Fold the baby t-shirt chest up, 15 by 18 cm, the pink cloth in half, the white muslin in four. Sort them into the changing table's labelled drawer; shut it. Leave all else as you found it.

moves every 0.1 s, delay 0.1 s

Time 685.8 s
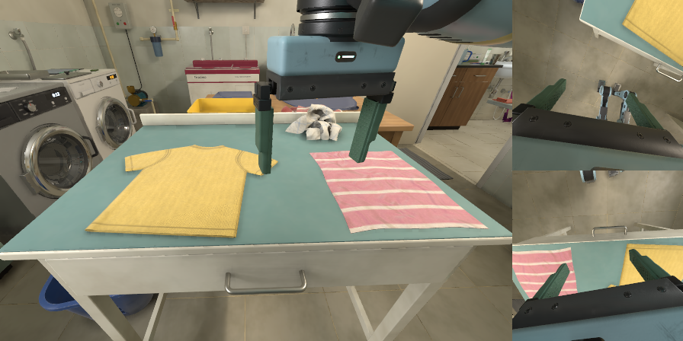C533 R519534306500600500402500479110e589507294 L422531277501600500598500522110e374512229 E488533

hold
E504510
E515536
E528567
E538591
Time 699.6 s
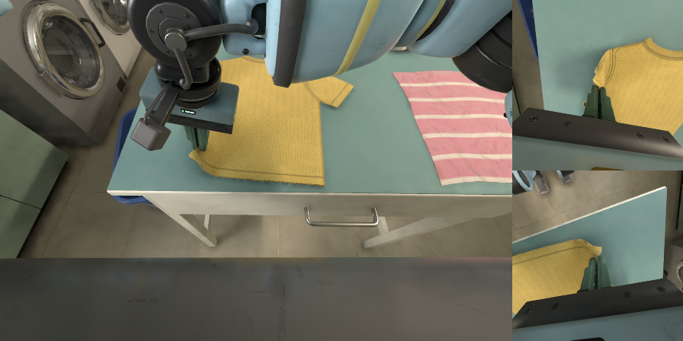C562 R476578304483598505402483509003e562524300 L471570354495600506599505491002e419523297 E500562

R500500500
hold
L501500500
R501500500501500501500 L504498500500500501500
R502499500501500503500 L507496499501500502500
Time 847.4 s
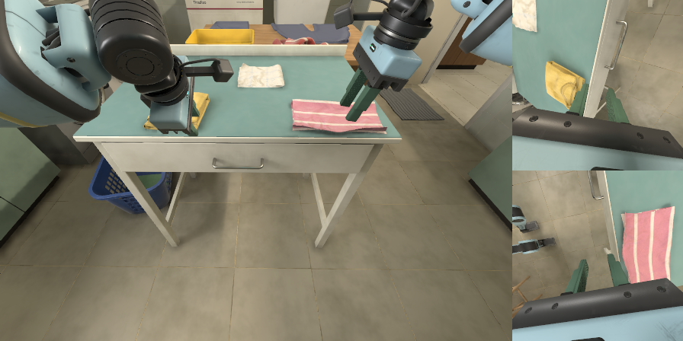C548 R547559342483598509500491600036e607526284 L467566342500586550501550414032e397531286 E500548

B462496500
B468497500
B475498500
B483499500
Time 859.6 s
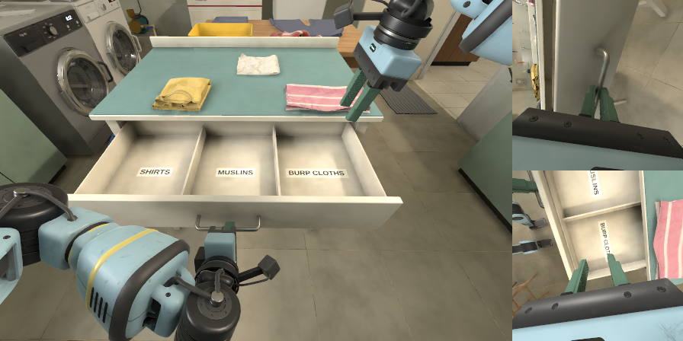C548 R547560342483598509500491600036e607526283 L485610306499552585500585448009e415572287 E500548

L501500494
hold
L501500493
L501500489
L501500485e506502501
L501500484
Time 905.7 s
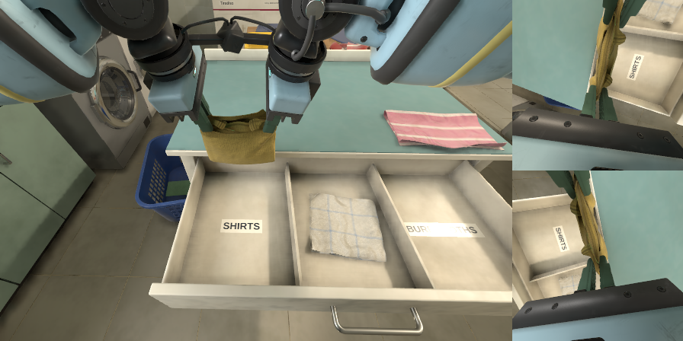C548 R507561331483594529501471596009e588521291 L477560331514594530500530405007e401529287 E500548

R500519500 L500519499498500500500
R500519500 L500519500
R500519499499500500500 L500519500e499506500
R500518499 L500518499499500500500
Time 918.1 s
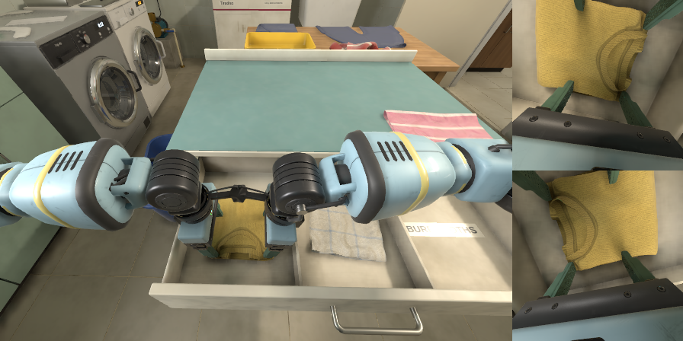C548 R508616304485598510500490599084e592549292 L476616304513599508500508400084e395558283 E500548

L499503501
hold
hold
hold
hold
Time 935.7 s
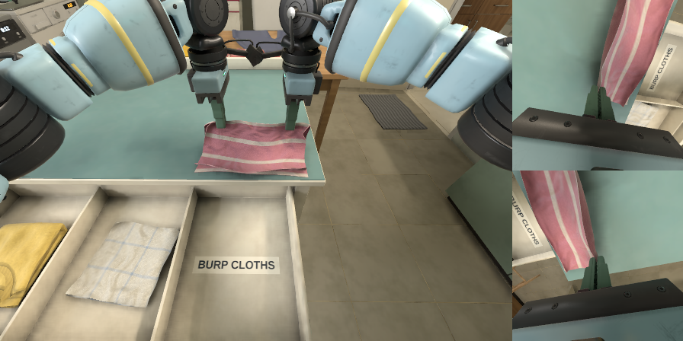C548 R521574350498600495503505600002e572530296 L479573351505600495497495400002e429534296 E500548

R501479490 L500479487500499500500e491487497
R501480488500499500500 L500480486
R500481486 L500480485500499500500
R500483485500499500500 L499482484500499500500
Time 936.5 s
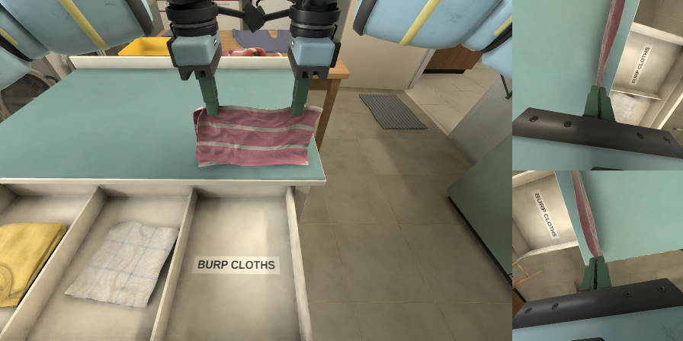C548 R521557338498600496500504600002e579520293 L479555337505600497500497400002e420523293 E500548

R500486486501498500500 L499486484501498500500e490483493
R500487488501497500500 L500488485501497500500
R500487489501497500500 L500489486501497500500
R500488490501497500500 L500490487501497500500
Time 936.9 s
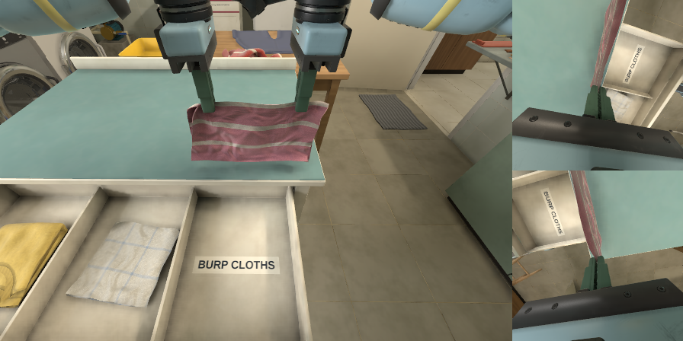C548 R521551333498600498497502600002e582517291 L479550331505600498504498400002e416517290 E500548

R500490491501497500500 L500491488501497500500
R500492492501497500500 L500493490501498500500
R500495495 L500496494
hold
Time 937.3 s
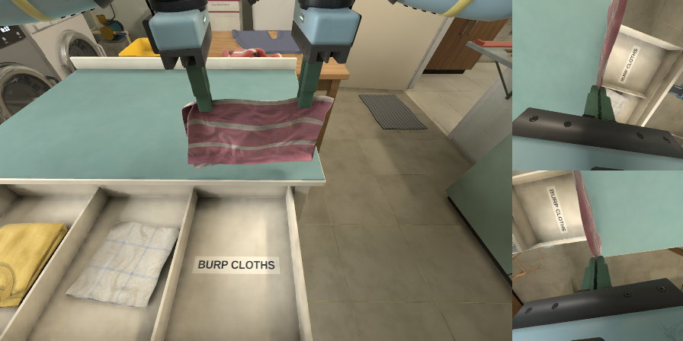C548 R521547329498600499493500600002e584514290 L479546326505600500507500400002e414515289 E500548

hold
hold
hold
R500500500501500500500
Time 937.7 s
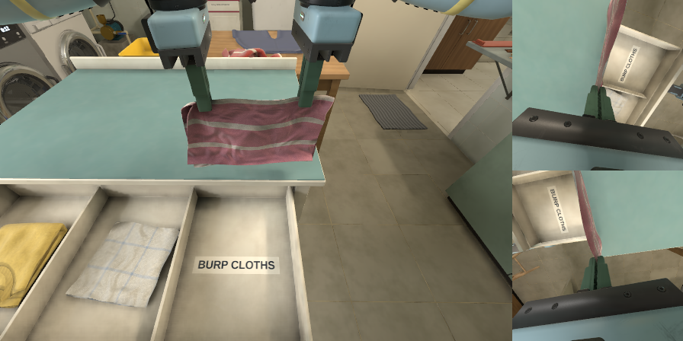C548 R521547329498600499493501600002e584514290 L479546326505600500507500400002e414515289 E500548

L500500500500499500500
hold
hold
hold
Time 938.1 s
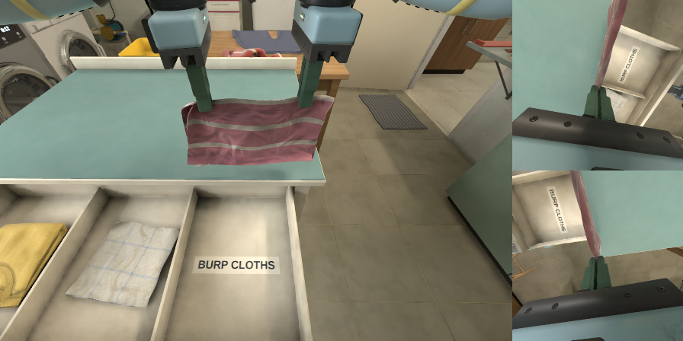C548 R521547329498600500493500600002e584514290 L479546326505600500508500400002e414515289 E500548

hold
hold
hold
hold
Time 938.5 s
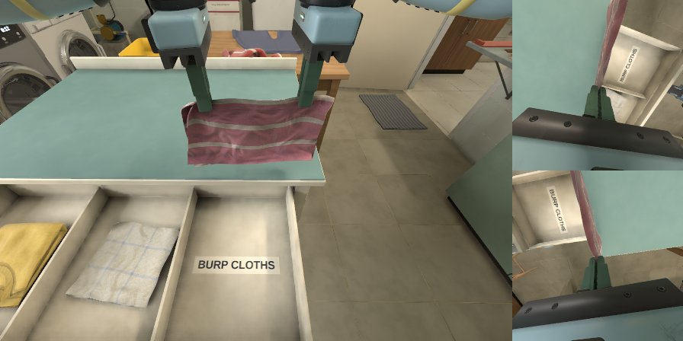C548 R521547329498600500493500600002e584514290 L479546326505600500508500400002e414515289 E500548

hold
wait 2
B496502500
B486508500
B473515500
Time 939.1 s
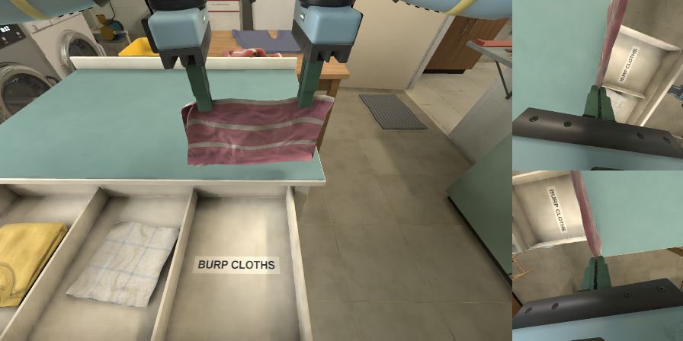C549 R521547328498600500493500600002e584514290 L479546326505600500508500400002e413515288 E500548

B462522500
B455526500
L499500499501500500500 B454526500
B459523500
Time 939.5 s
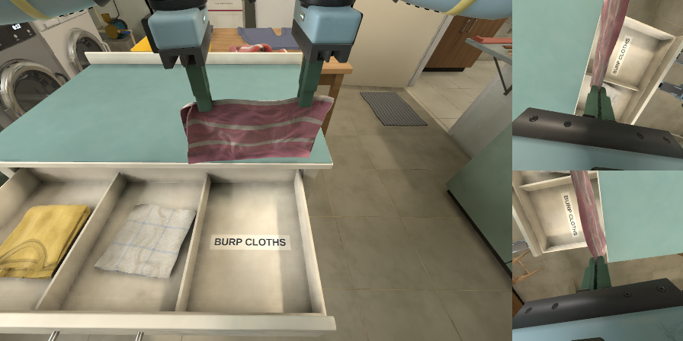C548 R521547329498600500493500600002e584514290 L479546326505600500508500400002e414515289 E500548

B468518500
B482510500
hold
R503502504
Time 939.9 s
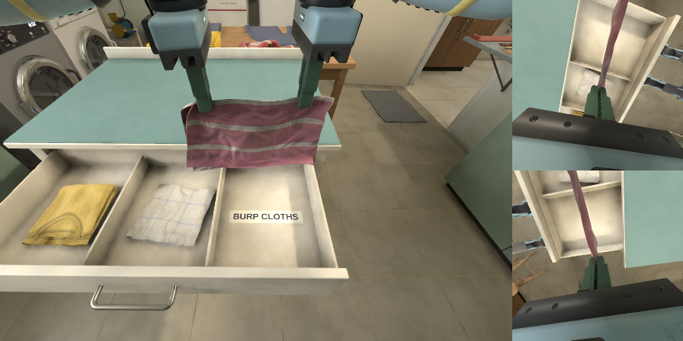C548 R521547329498600501493499600002e585514291 L480546326505600501508501400002e414515290 E500548

hold
hold
hold
hold
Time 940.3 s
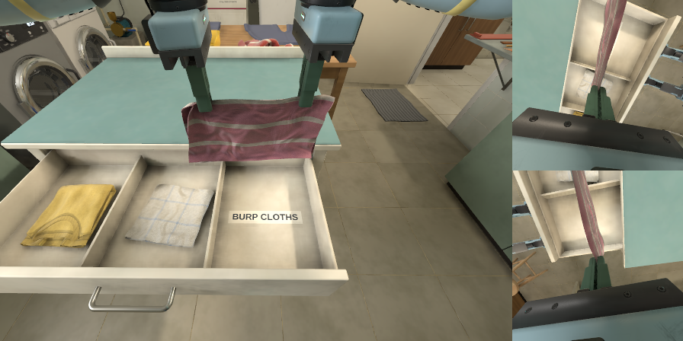C548 R521547329498600500493500600002e584514290 L479546326505600501508500400002e414515289 E500548

L500500501
hold
hold
hold
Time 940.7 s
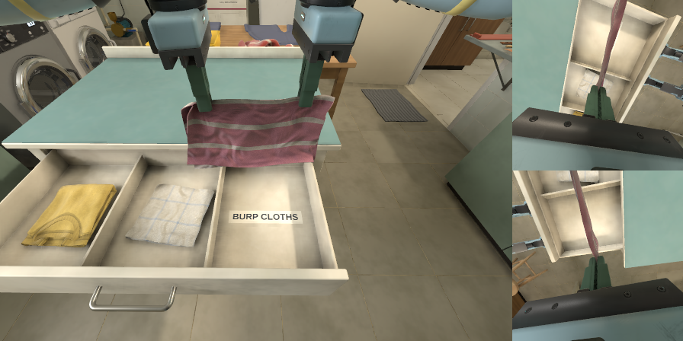C548 R521547329498600500493500600002e584514290 L479546326505600501508500400002e413515289 E500548

hold
hold
R501500501500497500500 L502500497500497500500
R502500503500494499500 L503500493500494500500
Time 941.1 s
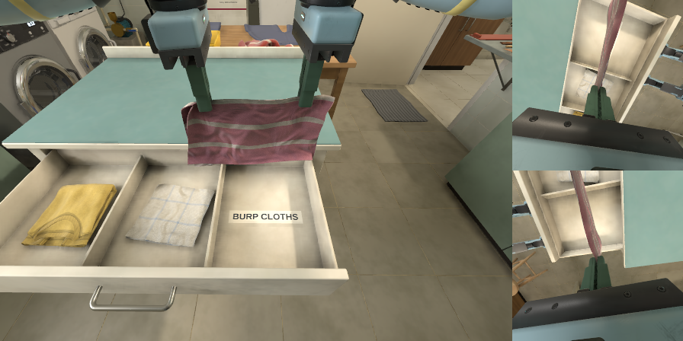C548 R521547329498600500493500600002e584514290 L479546326505600501508500400002e413515289 E500548

R503500503501492499500 L504500491500492500500
R503500503501491499500 L505500491500491500500
R504500504501491499500e501495498 L506500490500491499500
R504501504500491498500e499491497 L506501490500491499500
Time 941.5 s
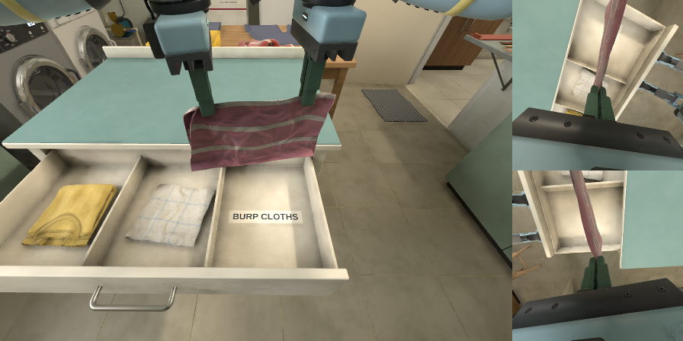C548 R522547330499600501480499598002e584514290 L482546322505600501520500402002e413514288 E500548

R503501504500490498500e500494497 L507501489500490500500
R503501504501489499500 L508501488500489500500
R504501505501488499500 L509501488500489500500
R504501504501488498500 L510501488500488500500
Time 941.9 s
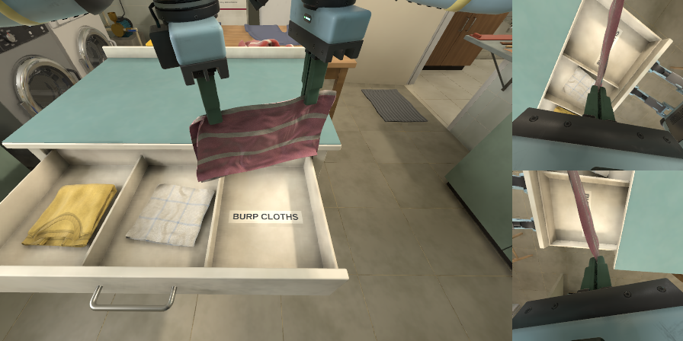C548 R524547332501600502465499594002e584513289 L485547317505600503535501406002e414513288 E500548

R503502504501488498500 L510502488500487500500
R503502504501487498500 L511502488500487499500
R503502504501486498500 L512501488500487499500e505494499
R502502504501486498500 L512501488500487500500e508492499
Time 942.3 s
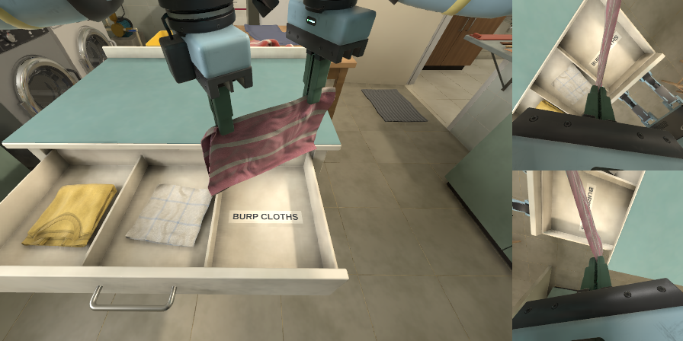C548 R525548333503600503450499587002e584513290 L489547312505600504550501414002e415512288 E500548

R502502503500486498500 L513502487500486500500e507493499
R501502503500486499500 L514503488500485499500e509494500
R500503503501485499500 L515503488500485499500e511494500
R499504502501484500500 L517503487499484500500e514493500
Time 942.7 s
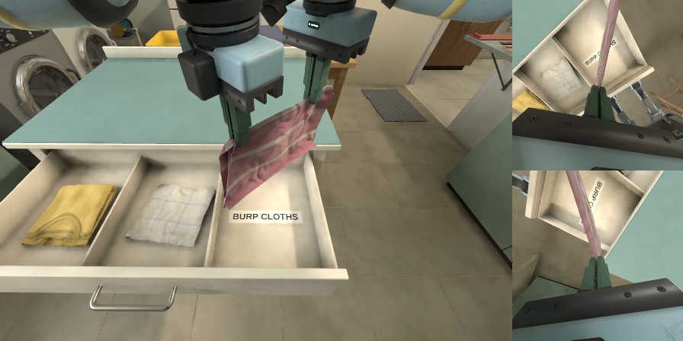C548 R526549335505600504433500574002e583514290 L495548307505600505568500426002e419509288 E500548

R499504502500483500500 L519504487499483500500
R499504502500483500500 L520505488500483500500
R499506502500483500500 L521506488500483500500
R499507501500484500500 L521507489500484500500
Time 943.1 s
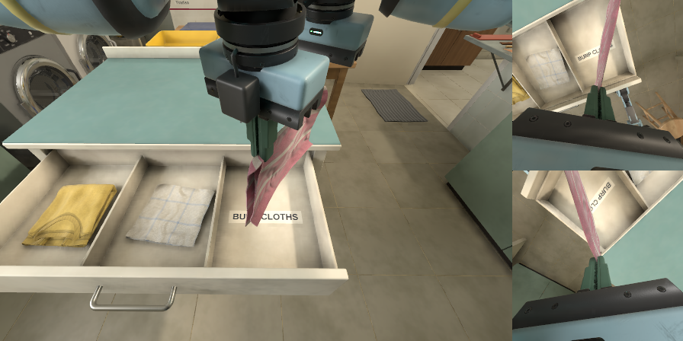C548 R525551336504600506416500555002e584516291 L503550302503600506584500445002e426506288 E500548

R499508501500484500500 L521508490500484500500
R498508502500484500500 L521508491500484499500
R499509502500485500500 L519508493500484499500e519495498
R499510501500485500500 L517509494500485500500e518494497
